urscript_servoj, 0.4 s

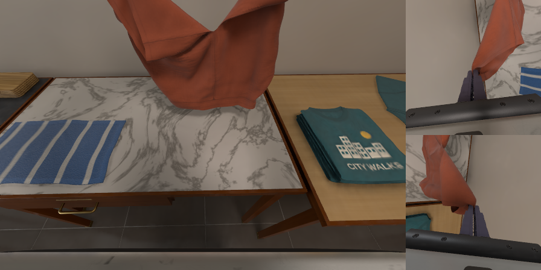R joints 132 24 -99 58 -85 82 -57, 661 -197 688, 67 1 -74, 74 2 67, 4. L joints 137 26 -109 62 -78 78 -55, 651 214 688, 67 1 -74, -74 -2 -67, 3. Torso joints 367. Base. Head 0 52. Camera 146 0 684, 62 0 -79, 0 -100 0
servoj([2.2963, 0.4216, -1.7258, 1.0184, -1.4799, 1.4255, -0.9991]) # right
rq_move(248) # right
servoj([2.3979, 0.4485, -1.9008, 1.0791, -1.3663, 1.3670, -0.9589]) # left
rq_move(249) # left
set_torso([0.367])
set_base([0.000, 0.000, 0.0000])
set_head([-0.0001, 0.9059])

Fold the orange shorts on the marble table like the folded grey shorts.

servoj([2.2971, 0.4255, -1.7256, 1.0250, -1.4813, 1.4227, -0.9951]) # right
rq_move(252) # right
servoj([2.3990, 0.4509, -1.9010, 1.0839, -1.3679, 1.3653, -0.9561]) # left
rq_move(244) # left
set_base([0.000, 0.000, -0.0002])
set_head([-0.0001, 0.9030])
